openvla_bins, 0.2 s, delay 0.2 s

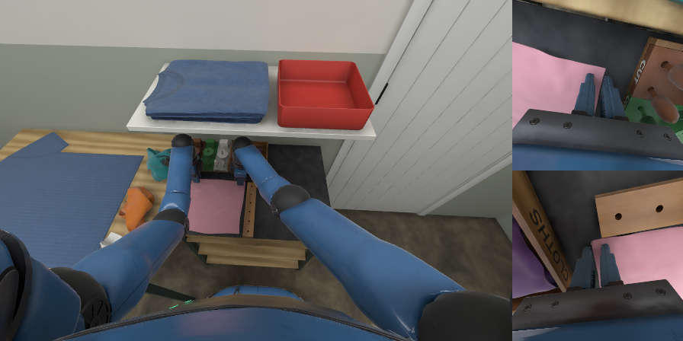R -69 47 926, -9 60 80, -5 80 -60, 14. L -269 36 934, 0 60 80, 5 -80 60, 14. Head 3 54. Camera 795, 0 -58 -81

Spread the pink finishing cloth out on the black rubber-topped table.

128 128 128 129 129 129 28 128 129 128 128 128 128 24 128 128
